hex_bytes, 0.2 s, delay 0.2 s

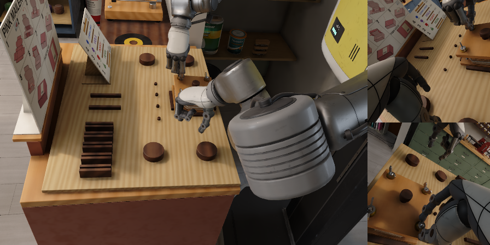R 54 638 901, 0 100 1, -14 2 -99, 6, tips 15 31 135, 28 61 135, 7 47 70, -11 44 62. L 89 610 642, 1 100 0, 85 -1 -53, 33, tips 13 -17 135, 16 -84 135, 7 -47 80, -11 -44 71. Base. Camera 735, 8 69 72, 99 -11 0

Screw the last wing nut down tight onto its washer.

A318218008027FEC48E758008008007EB7F37FD8008008008008008007FA801802800800800B038008008008008008008008008008008008008017FC7FF
